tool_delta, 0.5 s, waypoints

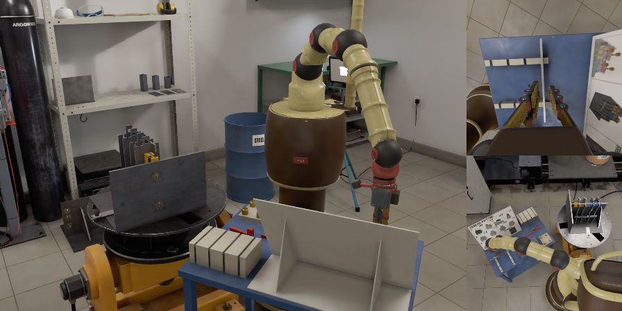R 442 709 1182, 0 100 0, -45 0 -89, 22. Base. Camera 1439, 0 34 94, 100 1 0

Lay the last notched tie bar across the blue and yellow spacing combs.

R500497541 B500500500
